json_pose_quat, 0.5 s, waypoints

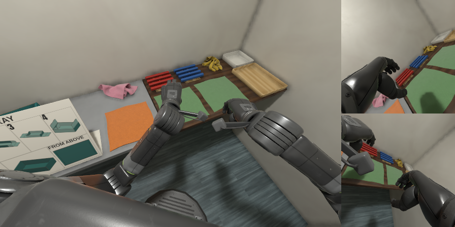R 398 -111 1034, 25 4 -97, 95 17 26, 42, tips 15 18 124, 21 75 126, 4 75 126, -13 75 122, -28 77 110. L 483 98 1014, 57 10 -82, -80 -14 -58, 62, tips 15 -8 124, 21 -85 125, 4 -85 125, -13 -86 121, -27 -86 110. Base. Head 14 52. Camera 64 17 1444, 59 15 -79, 24 -97 0
{"right": {"position": [0.398, -0.111, 1.034], "rotation": [0.084, 0.638, 0.759, 0.100], "gripper": 0.042, "thumb": [0.015, 0.018, 0.124], "index": [0.021, 0.075, 0.126], "middle": [0.004, 0.075, 0.126], "ring": [-0.013, 0.075, 0.122], "little": [-0.028, 0.077, 0.110]}, "left": {"position": [0.483, 0.098, 1.014], "rotation": [0.233, -0.730, 0.613, -0.194], "gripper": 0.062, "thumb": [0.015, -0.008, 0.124], "index": [0.021, -0.085, 0.125], "middle": [0.004, -0.085, 0.125], "ring": [-0.013, -0.086, 0.121], "little": [-0.027, -0.086, 0.110]}, "base": [0.000, 0.000, 0.000], "head": [0.245, 0.909]}

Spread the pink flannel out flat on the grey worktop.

{"right": {"position": [0.400, -0.111, 1.033], "rotation": [0.083, 0.638, 0.759, 0.099], "gripper": 0.041, "thumb": [0.015, 0.019, 0.125], "little": [-0.028, 0.078, 0.110]}, "left": {"position": [0.484, 0.098, 1.013], "rotation": [0.233, -0.730, 0.613, -0.193], "index": [0.021, -0.086, 0.125], "middle": [0.004, -0.086, 0.125], "ring": [-0.012, -0.086, 0.121], "little": [-0.028, -0.090, 0.108]}, "base": [0.067, -0.023, 0.299]}
